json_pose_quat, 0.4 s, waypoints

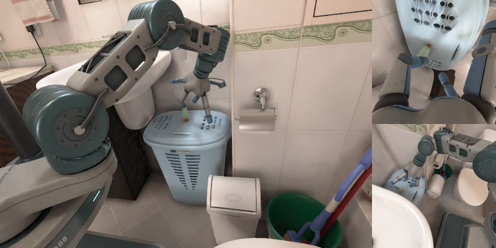R 286 613 663, -43 30 -85, -58 -81 0, 41, tips 0 -30 158, 125 0 138, 0 30 158, -125 0 138. Camera 496 -158 1016, -26 83 -50, 97 23 -13
{"arm": {"position": [0.286, 0.613, 0.663], "rotation": [0.082, -0.916, 0.294, 0.262], "gripper": 0.041, "thumb": [0.000, -0.030, 0.158], "index": [0.125, 0.000, 0.138], "middle": [0.000, 0.030, 0.158], "ring": [-0.125, 0.000, 0.138]}}

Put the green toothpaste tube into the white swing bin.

{"arm": {"position": [0.272, 0.623, 0.634], "rotation": [0.084, -0.915, 0.296, 0.261], "middle": [0.000, 0.031, 0.157]}}
